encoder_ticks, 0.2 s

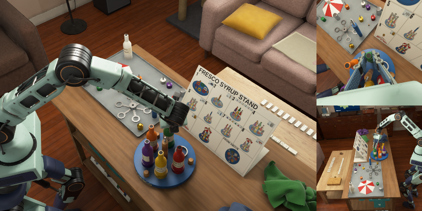R joints 8 47 -7 84 42 60 -120, 610 16 173, 7 50 -86, 99 -14 0, 20. Torso joints 363. Base. Camera 376 -715 1184, 16 63 -76, 97 -26 -1
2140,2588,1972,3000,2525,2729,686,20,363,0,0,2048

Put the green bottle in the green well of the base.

2141,2589,1973,3001,2525,2726,684,39,363,0,0,2048
